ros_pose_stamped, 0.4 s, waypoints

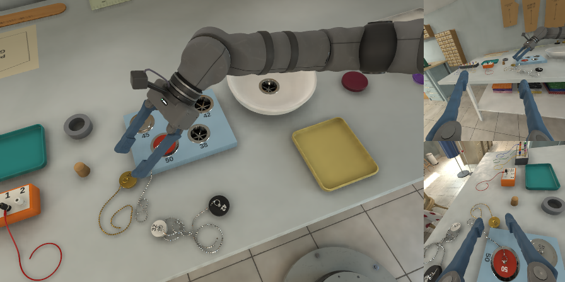R 718 -92 62, 48 66 -59, 81 -59 -1, 54. L 489 322 147, 77 -63 -7, -61 -71 -35, 124. Camera 472 110 572, 18 -47 -86, -96 -28 -4
right_pose: {position: {x: 0.7184, y: -0.0922, z: 0.0619}, orientation: {x: -0.795, y: -0.401, z: -0.405, w: 0.208}}
right_gripper: {position: 0.0541}
left_pose: {position: {x: 0.4894, y: 0.3220, z: 0.1472}, orientation: {x: 0.633, y: -0.368, z: 0.672, w: 0.111}}
left_gripper: {position: 0.1240}

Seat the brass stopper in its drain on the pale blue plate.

right_pose: {position: {x: 0.7329, y: -0.0643, z: 0.0496}, orientation: {x: -0.804, y: -0.379, z: -0.415, w: 0.195}}
left_pose: {position: {x: 0.4893, y: 0.3220, z: 0.1472}, orientation: {x: 0.633, y: -0.368, z: 0.672, w: 0.111}}
